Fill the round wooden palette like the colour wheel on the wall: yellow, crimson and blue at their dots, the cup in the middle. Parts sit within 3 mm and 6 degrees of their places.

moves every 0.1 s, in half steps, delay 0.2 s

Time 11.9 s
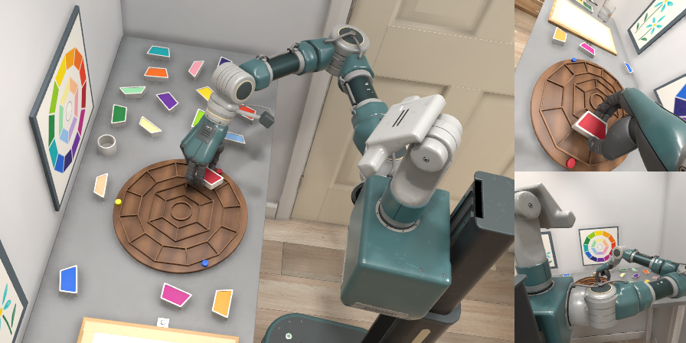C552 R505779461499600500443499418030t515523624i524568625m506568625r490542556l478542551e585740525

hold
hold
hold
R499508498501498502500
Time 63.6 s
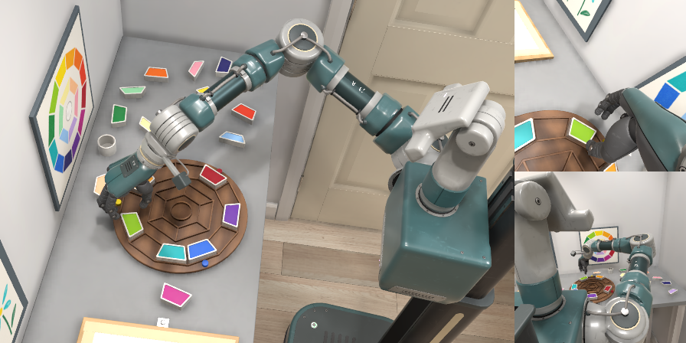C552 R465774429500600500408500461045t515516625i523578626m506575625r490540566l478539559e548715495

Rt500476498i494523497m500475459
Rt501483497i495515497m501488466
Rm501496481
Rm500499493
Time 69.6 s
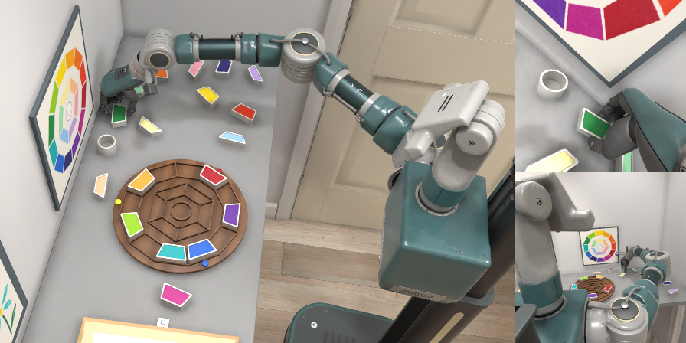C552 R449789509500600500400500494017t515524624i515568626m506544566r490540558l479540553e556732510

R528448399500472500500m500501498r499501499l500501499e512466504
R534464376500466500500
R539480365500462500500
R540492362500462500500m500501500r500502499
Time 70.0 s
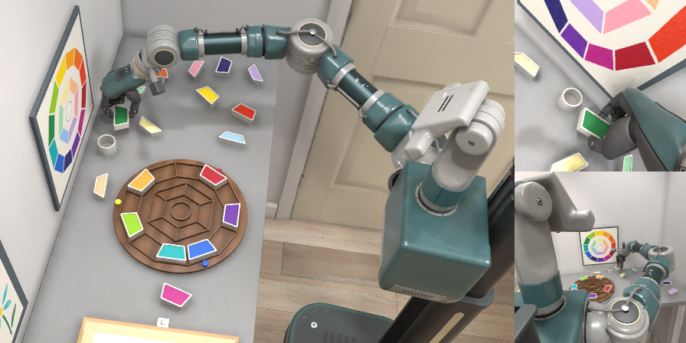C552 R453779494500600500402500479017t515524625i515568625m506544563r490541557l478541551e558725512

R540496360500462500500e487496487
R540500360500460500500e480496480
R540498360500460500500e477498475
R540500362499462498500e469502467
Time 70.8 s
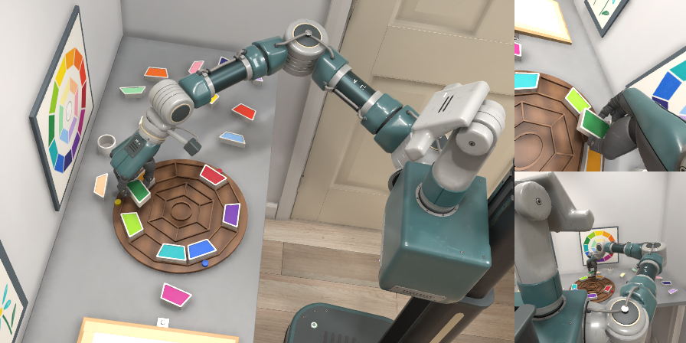C552 R469777437500600501427501431018t515524625i515568625m506545563r490543556l478542551e550724502

R522512427500480500500
R512508459499490498500
Rt500518496
R502500496
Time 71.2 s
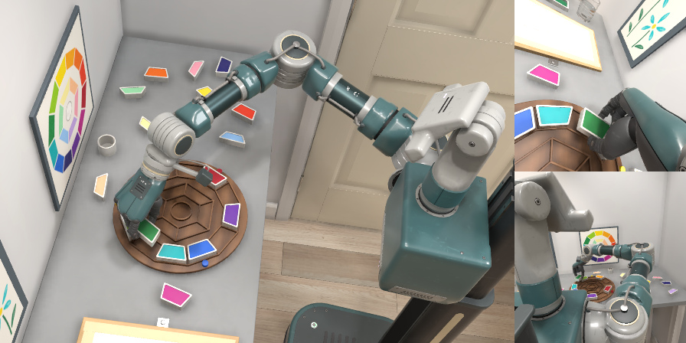C552 R474780419500600501441500419018t515524625i515568625m506545563r490543556l478542551e545725496

R502500499498500501500
hold
hold
R502508499
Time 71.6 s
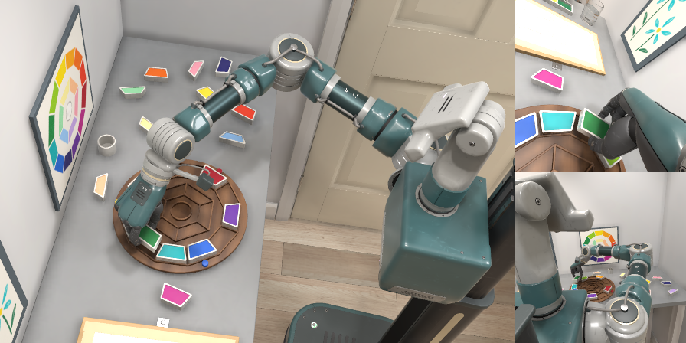C552 R474780418500600499442500418018t514524625i515568625m506545563r490543556l478542551e545726496

R502518499
R502526499
R502524499
R502520499
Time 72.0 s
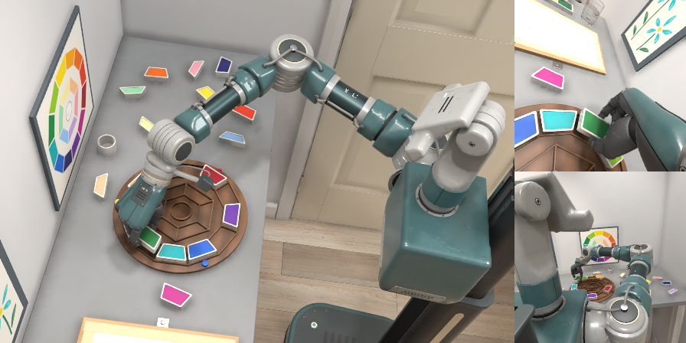C552 R474783418500600499442500418018t514524625i515568625m506545563r490543556l478542551e545728496

R501512497
hold
hold
hold
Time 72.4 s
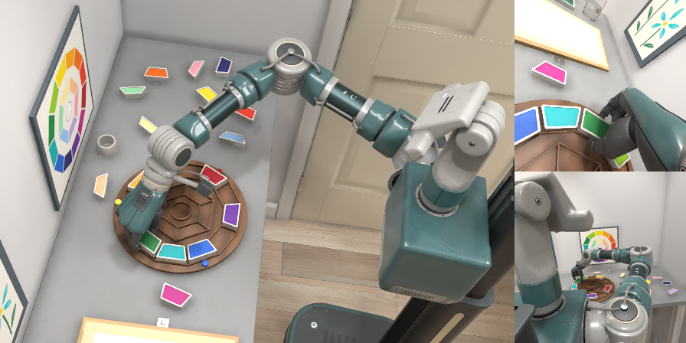C552 R474786418500600499442500418018t514524625i515568625m506545563r490543556l478542551e545729496

R502500499t501509498i502491498
R502502499t500501500i500499500
Rt500499500i500501500
R503498498t500499500i500501500
R503490498t500498500i500502500
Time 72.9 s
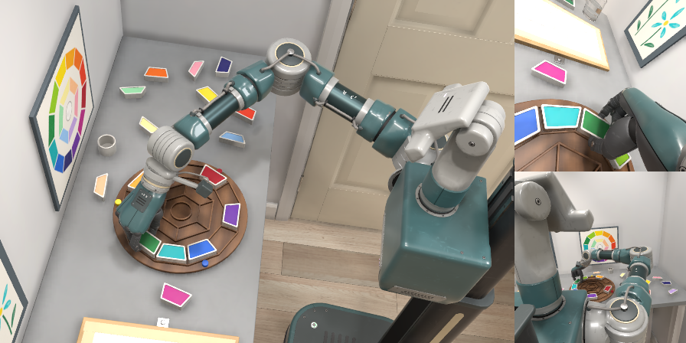C552 R474787418500600499442500418020t514523625i515569626m506545563r490543556l478542551e545730496

R502478499t500497500i500502500e501484497
R501466497t500494500i500506500m500499504r500499504l500500502
R501456497t500496500m500498507l500499503
R502458496t501498500m500498507r500498507l501497504
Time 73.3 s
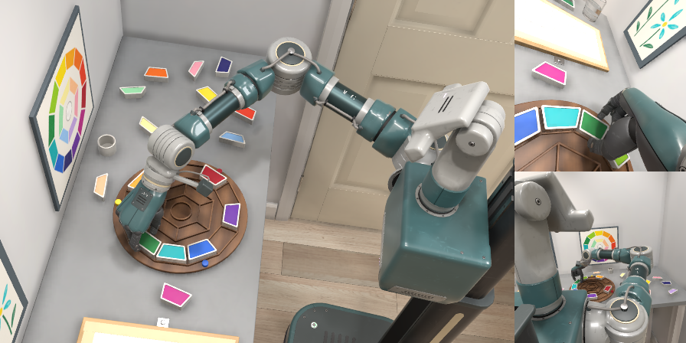C552 R474784418500600499442500419024t514520625i515572626m506545563r490543556l478542551e545727496

R502464499m500500506l501498505
R502474499m500500505r500501503l500500503
R502480499r500500502l500500503
R502486496i500499500r500500502
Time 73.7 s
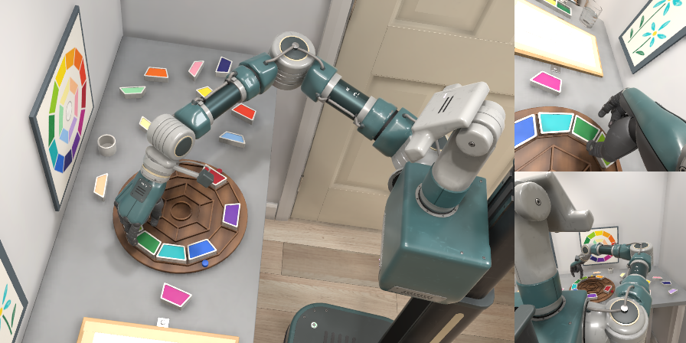C552 R474776418500600499442500419028t515517625i515577626m506543572r490541563l479539557e545724496

R502490496r500499502
Rl501500501
hold
hold
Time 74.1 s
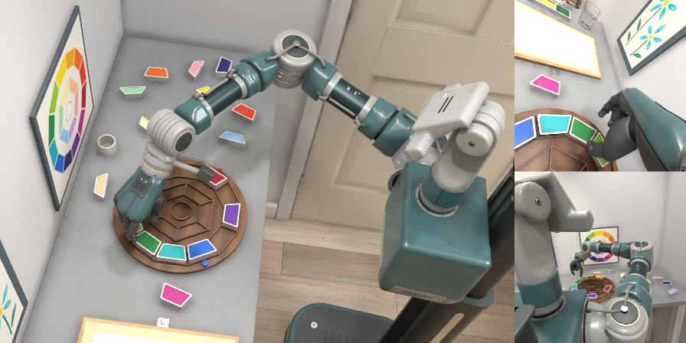C552 R474774418500600499442499419028t515517625i515576626m506543574r490541565l478539559e546723495

hold
hold
R502500499
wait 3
R503500498t500499500i501502500m500500501
Rt500493501i501509501m499501509
Rt500483501i504516501m498514535
Rt500476499i505523499m499544547
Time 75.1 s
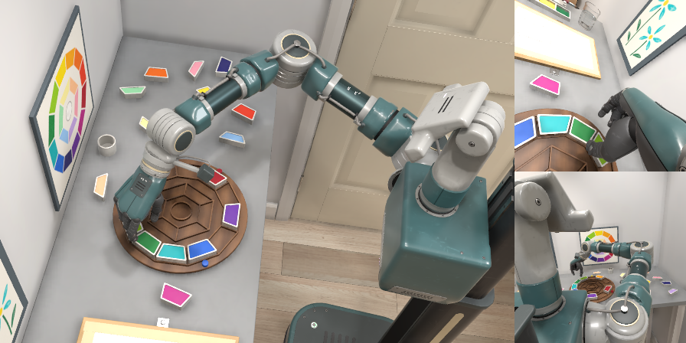C552 R474774418500600499442500419031t515515625i515580626m506543577r490540566l479539559e546723496

Rt500479497i506516498m500557536
Ri505512497m502546514
Rm502523501
hold
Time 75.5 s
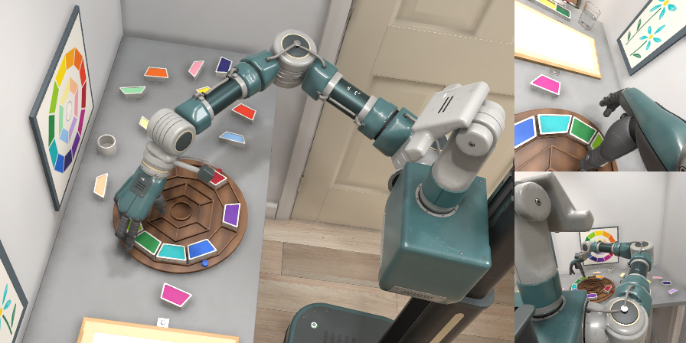C552 R474774418500600499442500419096t515490624i522603625m505598626r490540566l479539559e546723496

Rm500503500
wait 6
R509500485503498501500t500507501i500494501m500498500
R520504465503494501500t500512501i500488501m500492500
R538508433500486500500t500515501i500485501m500488500e488494477
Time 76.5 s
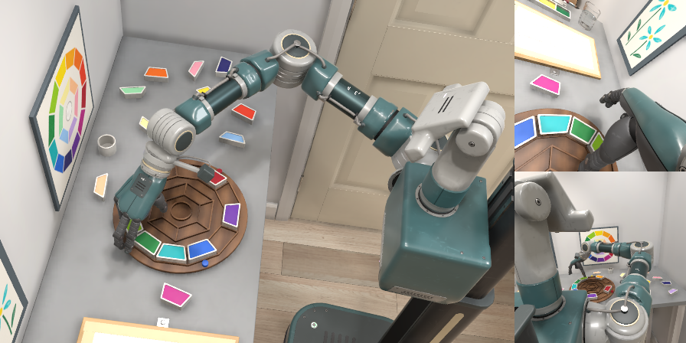C552 R474774418500600499442500419096t515488623i523606624m506606625r490540566l479539559e546723496

R551514410500480500500t500513500i500487500m500488500
R560522394500476500500t500513500i500487500m500488500
R560532397500478500500t500513500i500487500m500488500
R544530421500482500500t500507500i500495500m500488500
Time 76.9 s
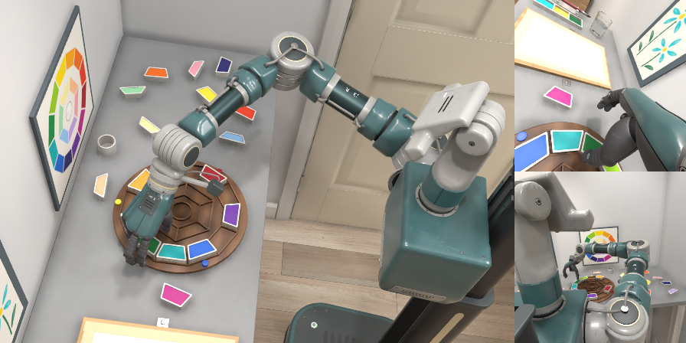C552 R482776404500600500451500413069t515506624i523588625m506593625r490540566l479539559e542722489

R530522450500488500500t500504500i500495500m500490500
R514512477t500503500m500495500
Rt500501500i500499500m500499500
Rt501507499i500496500m500497499r500500499l500500499
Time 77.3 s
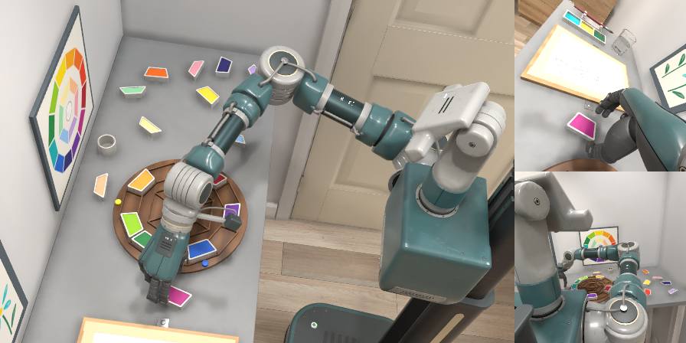C552 R490781389500600500461500408048t515515624i523578625m506578625r490540566l479539559e539725483

Rt500501500i500499500m500499500r500500501l500500501
R503502498t500506500i500496500m500496500r500500499l500500499
R502508496t500498500i500502500m500500501r500500501l500500501
R501518497m500501500
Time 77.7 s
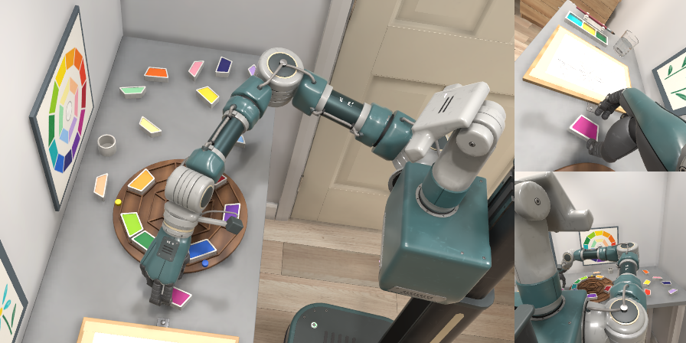C552 R490782389500600500461500408041t515520624i523575625m506576625r490540566l479539559e539725483

R501524497e497506495
R502528499
R502526499
R502524499
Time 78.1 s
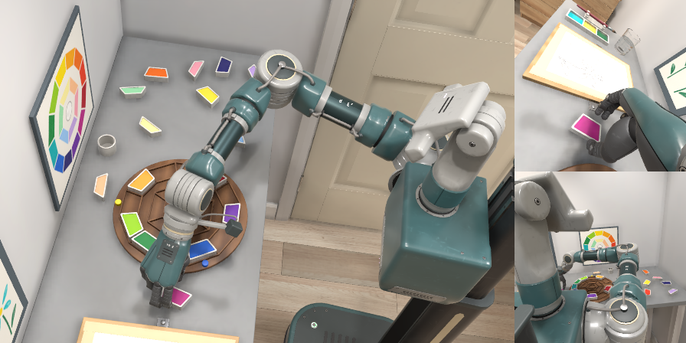C552 R490785389500600500461500408043t515518624i523576625m506576625r490540566l479539560e538726482

R501516497
R502510496
hold
hold
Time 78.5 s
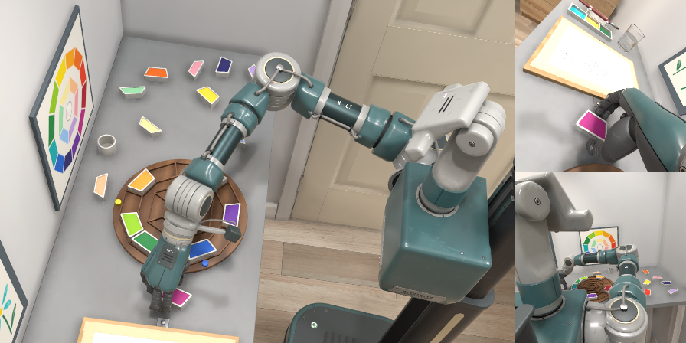C552 R490790389500600500461500408044t515518624i523577625m506577625r490540566l479539560e538728482

hold
Rt500505500i500495500m500495500
hold
Ri500495500m500495500
Rt500503500i500495500m500495500
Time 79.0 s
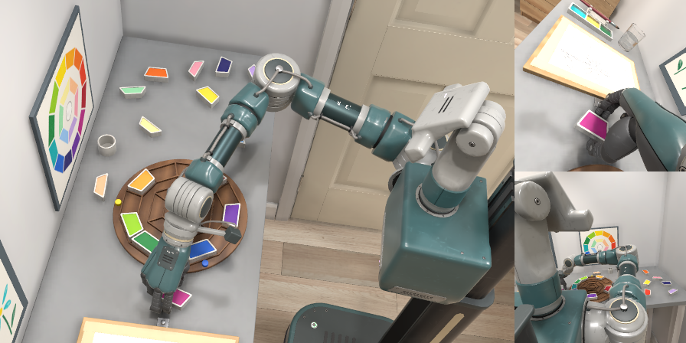C552 R490790389500600500461500408042t515519624i523575625m506575625r490540566l479539560e538728482

Rt500503500i500495500m500495500
Rt500498500i501500500m500498500
Rt500505499i500498499m500498499r500500499l500500499
Rt501513498i499495499m500496498r500500497l501500497
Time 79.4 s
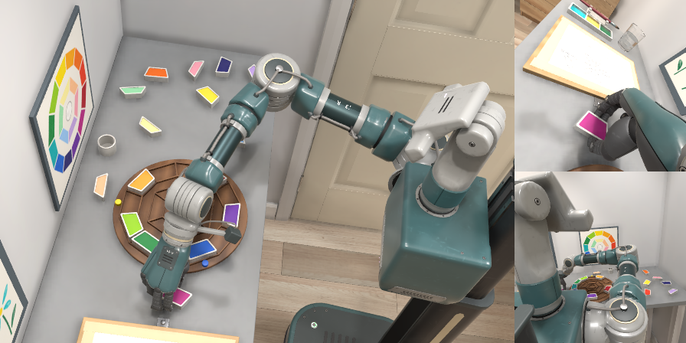C552 R490790389500600500461500408033t515521624i524570625m506569626r490540566l479539560e538728482

Rt501518496i499492498m500494497
Rm500493497r500500497l501500497
Rt501516496i499491498m500491498r500500497l501500497
Rr500500497
Rr500500497l500500498
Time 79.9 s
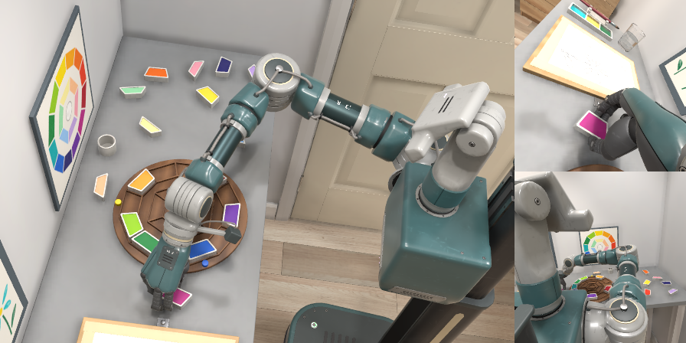C552 R490790389500600500461500408030t515524624i524569625m506569625r490540563l479539556e538728482

Rr500500497l500500498
hold
R502494499m499492497r500501497l500501498
R502486499
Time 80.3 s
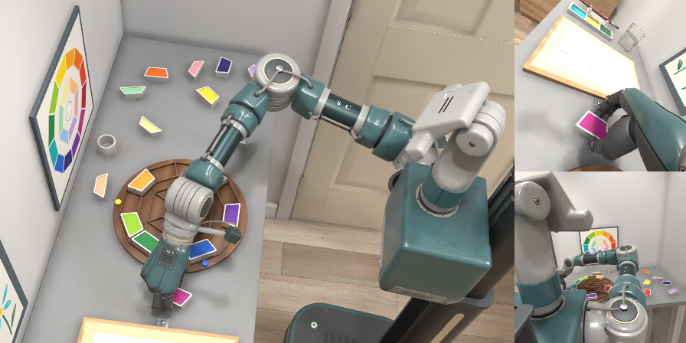C552 R490790389500600500461500408030t515524624i524569625m507569625r490540559l479539553e538728482

R508472512500504500500
R516454532500512500500r499501499l500501499
R529446567500522500500e541450564
R542450599501532502500e564442587
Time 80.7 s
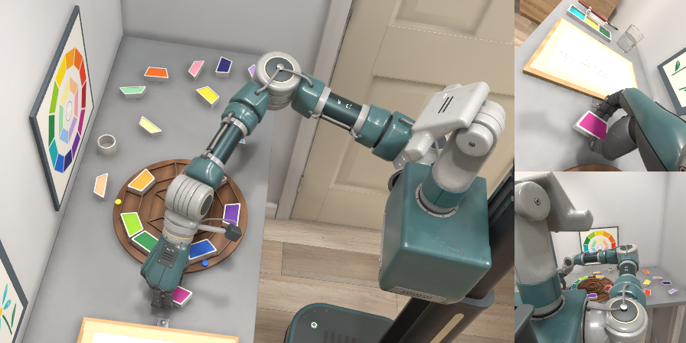C552 R491786391500600500460500409030t515524624i523569625m506569625r490541557l479540552e540725486

R553466623500540500500r500502499l500501500e583450603
R557480632500546500500
R556492635502546499500
R556500635502546499500
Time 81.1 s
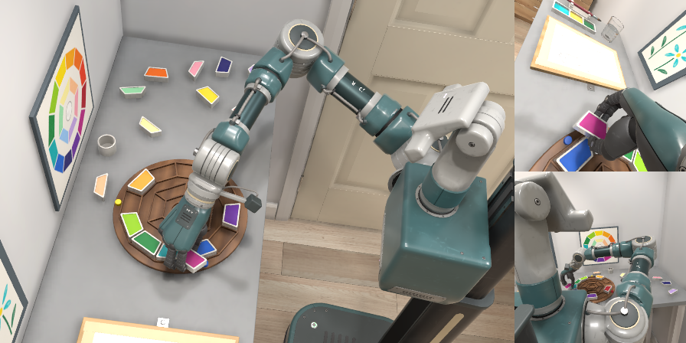C552 R499777412499600499439499421030t515524624i523569625m506569625r490543556l478541551e556714506

R554504632502546499500e613510587
R551508624502542499500e610518572
R543510600502534499500e594524554
R530512569502524499500e568522535
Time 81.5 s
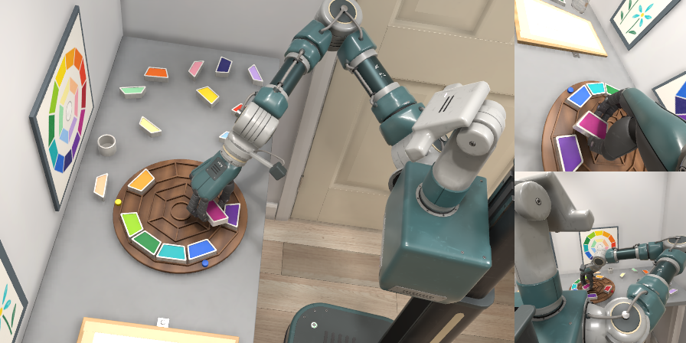C552 R511777440499600499417499445030t515524624i523569625m506569625r490543556l478542551e579716524

R517510537502514499500
R507506515
hold
R501498497502500499500
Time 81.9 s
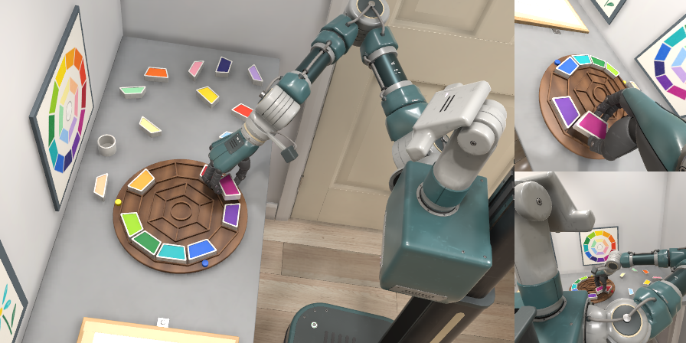C552 R516779453499600499409499457030t515524624i523569625m506569625r490543556l478542551e588719529

hold
hold
hold
R501508497500498500500
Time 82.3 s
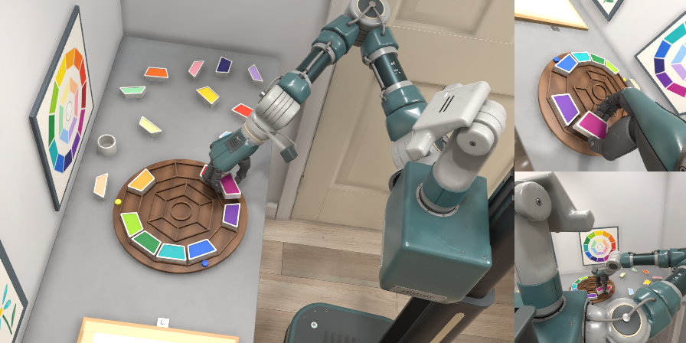C552 R516779453500600500409500458030t515524624i523569625m506569625r490543556l478542551e588719529

R500520496500496500500
R501528497500496500500
R501528497
R502520499
R502512496
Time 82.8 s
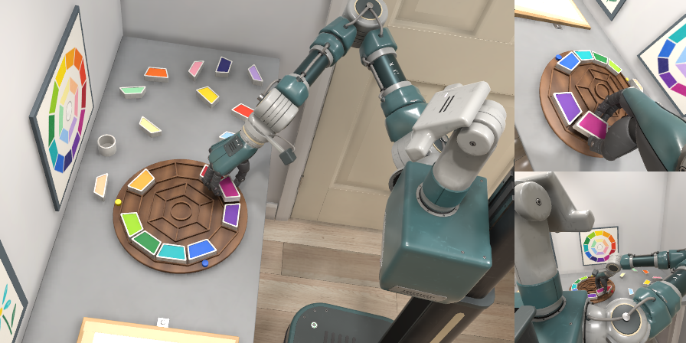C552 R516784453500600500410500456030t515524624i523569625m506569625r490543556l478542551e587721529

hold
R501502497
hold
hold
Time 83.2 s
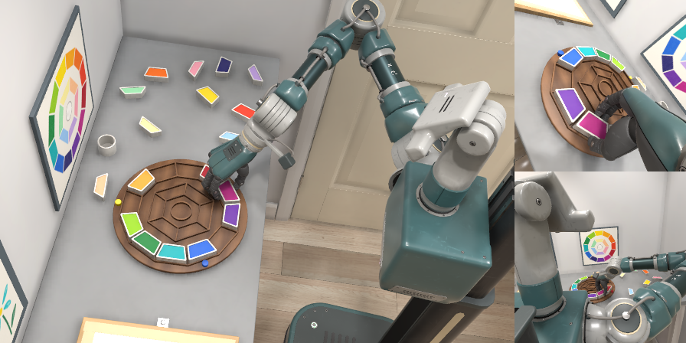C552 R516786453500600500410500456030t515524624i523569625m506569625r490543556l478542551e587722529

Rt500513497i500494499m500494498
R502500499t500504499i500498499m500498499
Rt500499500i500501500m500501500
Rt500499500m500501500
R502490496t500499500i500502500m500502500
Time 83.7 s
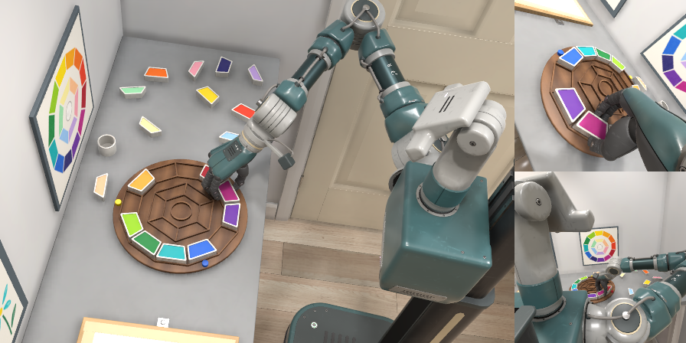C552 R516786453500600500410500456032t515522624i524570625m506569625r490543556l478542551e587722529

R502480496t500498500i500502500m500502500
R502466499t500494500i500506500m500506500r500499501l500499501
R502458503t500490500i500510500m500511500r500499502l500500503
R501464521500504500500t500492500m500509500r500498506l500499503
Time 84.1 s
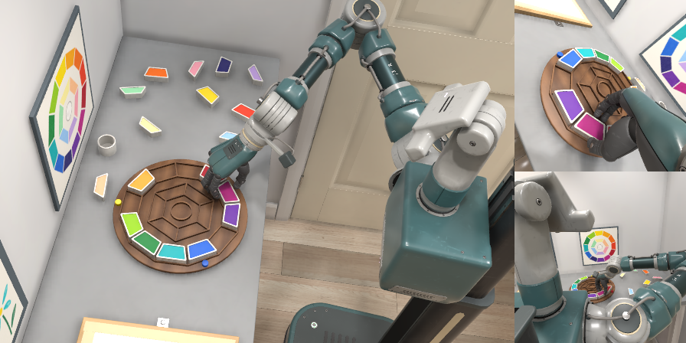C552 R516783453500600500410500456038t515520624i524573625m506573625r490543556l478541551e587721529

R500476545500510500500r500499504l501498506e543500515
R498488582500516500500r500497504
R497494609500520500500i500501500r500498503l500500503
R497500628500522500500r500499503l500500502
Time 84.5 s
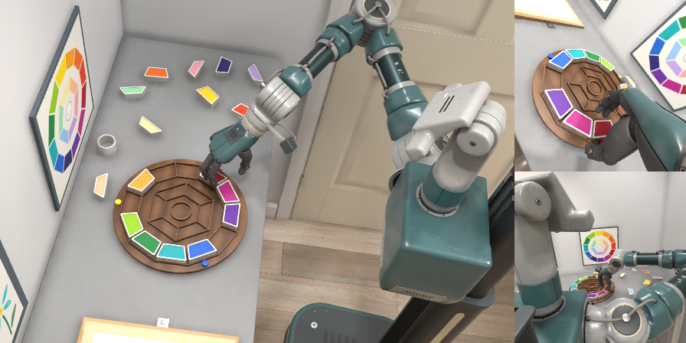C552 R515777463500600500408500462055t515512624i524581625m506582625r490540562l478539557e595721532

R497500633501524502500
R496498634503526501500r500500502
R496498634502526499500r500501501
R496498634502524499500r500501501
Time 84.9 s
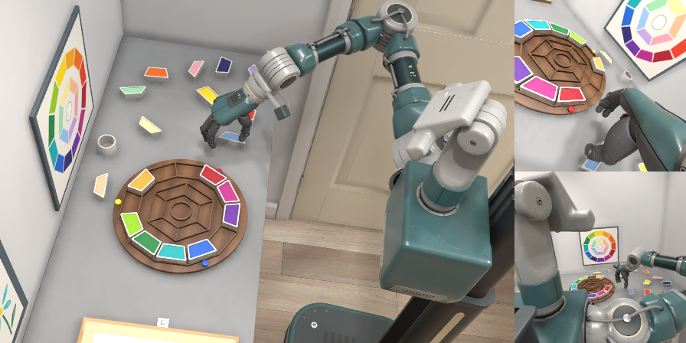C552 R515777490500600500402499478055t515511624i524582625m506582625r490539565l478539559e611730535

R499500634500524500500
R497498635501526502500
R497498635500526500500
R496498634502526499500e508498497
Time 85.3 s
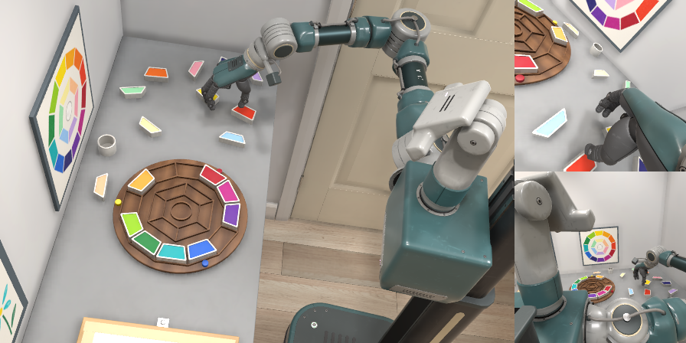C552 R514777515500600499400500493055t515511624i524582625m506582625r490540566l478539559e618733536

R496500631503524501500e499492498
R496508626503524501500
R497516614501522502500
R498520585501516502500
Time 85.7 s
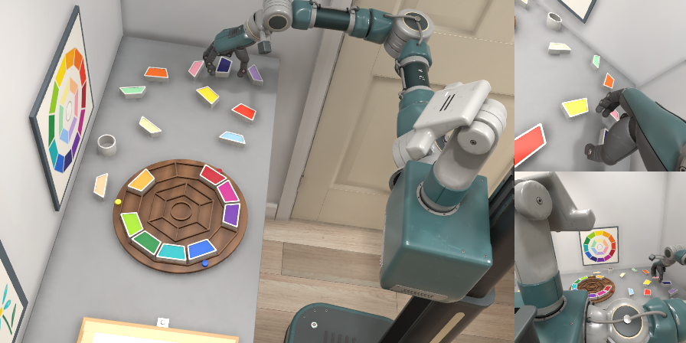C552 R513778546500600499401500513055t515511624i524582625m506582625r490540566l478539559e619734536

R498514552501510502500
R500508522
hold
hold
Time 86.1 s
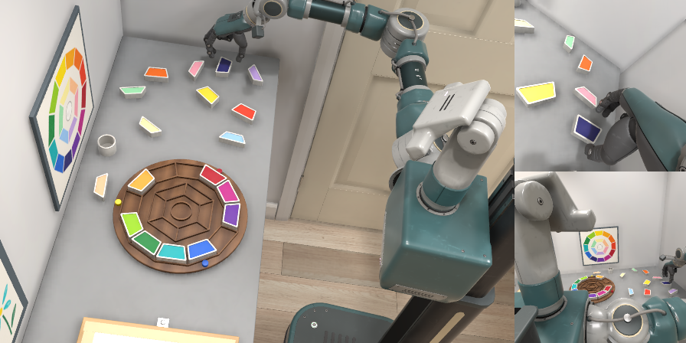C552 R513782560500600499402500521055t515511624i524582625m506582625r490540566l478539559e617733536

hold
hold
hold
R502496496
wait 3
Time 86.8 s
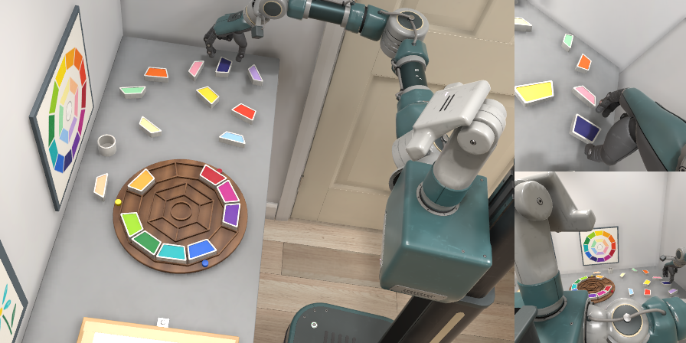C552 R513782560500600500402500521055t515511624i524582625m506582625r490540566l478539559e617733536

R501506497t500505500i500495500m500495500
R502516496
R502526496t500505500i500495500m500495500
R502528496t500504500i500495500m500495500
R501526497t500504500i500495500m500495500
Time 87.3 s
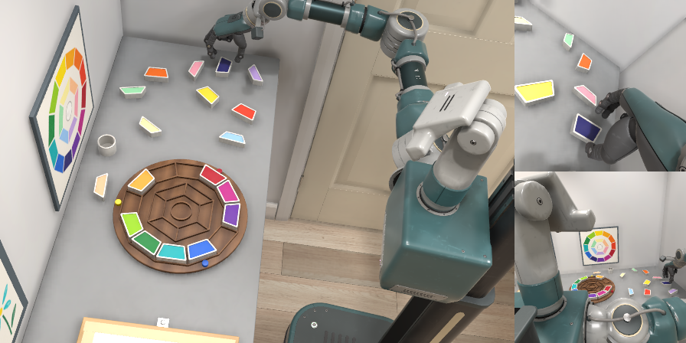C552 R513784559500600500402500521047t515515624i524577625m506577625r490540566l478539559e617734536

R501520497t500504500i500495500m500495500
R502514496t500504500i500495500m500495500
R502508496t500504500i500495500m500495500
Rt500504500i500495500m500495500
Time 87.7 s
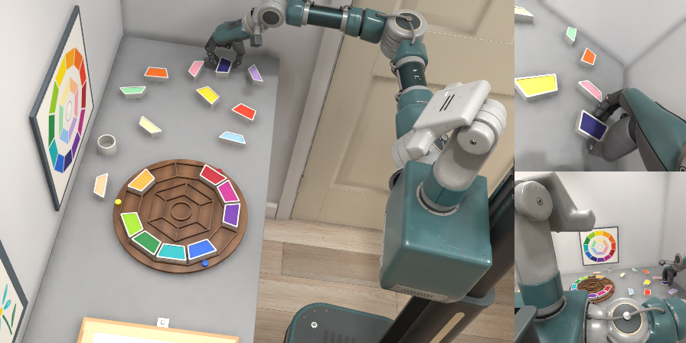C552 R513789559500600500402500521036t515520624i524571625m506571625r490540566l478539559e617735536

R502500499t500501500i499500500m500499500
Rt500507498i499498499m500497498r500500499l501500499
Rt501514497i499495498m500494497r500500497l501500497
Rt501517496i500492498m500492497
Rr500500497l501500497
